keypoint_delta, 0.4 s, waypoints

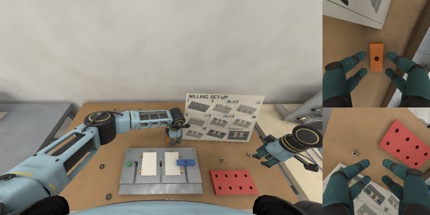R 447 509 142, 0 100 0, -82 0 -57, 22, tips 19 -19 131, 19 19 131, -19 19 131, -19 -19 131. L 69 630 286, 0 100 0, 23 0 -97, 37, tips 19 27 131, 19 -26 131, -19 -26 131, -19 26 131. Base. Head 0 50. Camera 667, 0 76 64, 100 0 0

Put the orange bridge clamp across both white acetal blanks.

R500500500504500503496500498m500500500r500500500 L501523499501500497499500505t500502500i500498500m500498500r500502500 B500500500
